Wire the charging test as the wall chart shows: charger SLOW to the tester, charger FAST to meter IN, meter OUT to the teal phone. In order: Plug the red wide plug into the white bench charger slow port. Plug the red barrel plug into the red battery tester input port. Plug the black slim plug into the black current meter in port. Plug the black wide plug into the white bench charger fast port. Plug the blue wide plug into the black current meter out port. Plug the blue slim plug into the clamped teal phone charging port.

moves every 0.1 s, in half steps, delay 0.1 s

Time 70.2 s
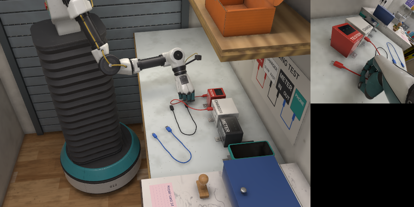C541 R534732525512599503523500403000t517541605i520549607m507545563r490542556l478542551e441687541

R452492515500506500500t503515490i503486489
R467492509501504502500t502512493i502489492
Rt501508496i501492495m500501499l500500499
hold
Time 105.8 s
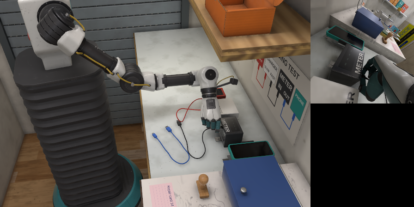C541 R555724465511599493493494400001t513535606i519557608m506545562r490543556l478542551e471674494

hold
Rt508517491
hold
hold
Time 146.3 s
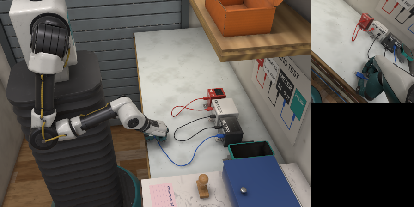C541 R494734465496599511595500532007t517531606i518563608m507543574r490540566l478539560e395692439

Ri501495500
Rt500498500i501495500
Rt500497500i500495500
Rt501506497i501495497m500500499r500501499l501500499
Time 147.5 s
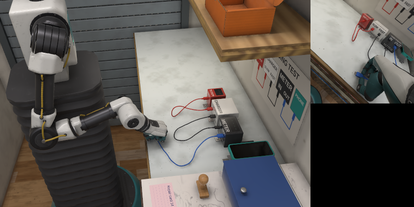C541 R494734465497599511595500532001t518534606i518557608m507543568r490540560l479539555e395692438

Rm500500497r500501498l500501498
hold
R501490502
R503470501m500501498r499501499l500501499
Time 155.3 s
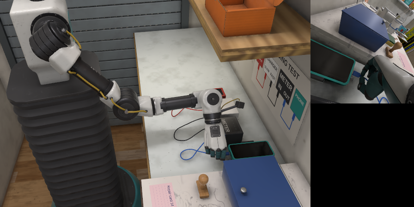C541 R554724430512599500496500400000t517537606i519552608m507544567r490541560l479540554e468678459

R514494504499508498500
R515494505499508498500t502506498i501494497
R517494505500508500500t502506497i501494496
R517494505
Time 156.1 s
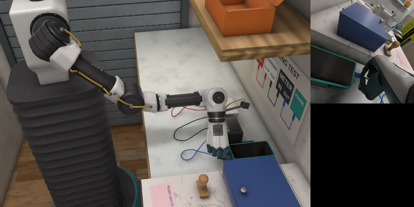C541 R556723430512599498488500401000t515538606i519553608m507544569r490541561l479540556e473674461

R510494503501498497500
R508494504501492497500t503504497i501496496m500500501r500500501l500500501
R503494503499486498500t502495500i499506498m499499504r500500502
R501492502499482498500t501491498i498514499m499500505r500500504l500500502
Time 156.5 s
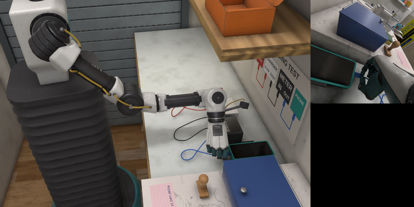C541 R555723430512599499490500401000t516538606i520553608m507544569r490541561l478540555e472675461

R498490501500482500500t501487501i498515500m500500504r500501503l500500502
R494488502500486500500t502488502i498511501r500500502
R490486501500492500500t501494501i499503500m500500501r500500502l500500502
R489478500t500499500
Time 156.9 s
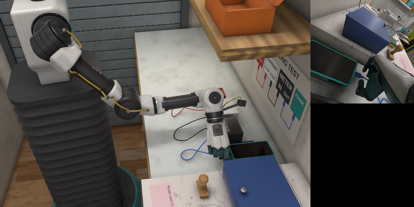C541 R556722430512599500501500400014t517526606i518568607m506544574r490541564l478540558e468678459

R489470500i500499500r500499501
R487464498l501499501
R482458498t500501500
R473450495498498501500
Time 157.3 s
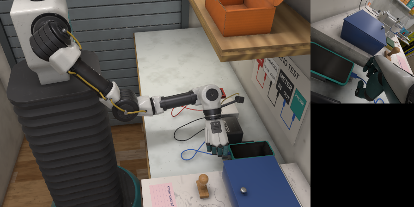C541 R554718430513599500502500400016t517525606i517568607m506544574r490540566l478540559e467679458

R462442490
R447432481496496499500
R437424471496494499500
R433428460498492501500
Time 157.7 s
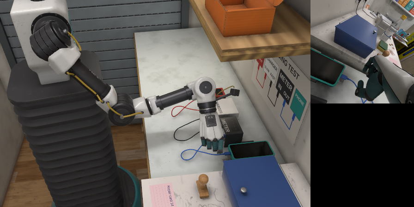C541 R547707428513599499504499400015t517526606i517568607m506544574r490540566l479539560e463682455

R440438449503492501500
R454456448
R471472455503496501500
R485486476503498501500
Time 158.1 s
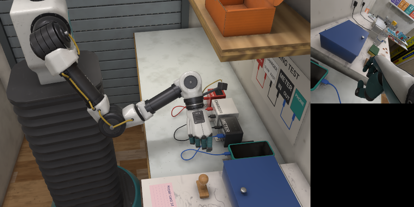C541 R536696419513599500509499400015t517526606i517568607m506544574r490540566l479539560e456684442

R495492491
hold
hold
hold
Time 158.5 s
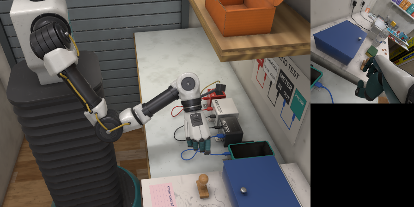C541 R535694416513599501510500400015t517526606i517568607m506544574r490540566l479539560e455684437

hold
hold
hold
hold
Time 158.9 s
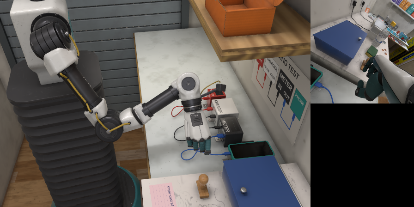C541 R535694415513599501510500400015t517526606i517568607m506544574r490540566l479539560e455684437

hold
hold
hold
hold
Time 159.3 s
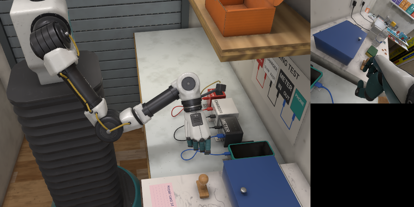C541 R535694415513599501510500400015t517526606i517568607m506544574r490540566l479539560e455684437

done
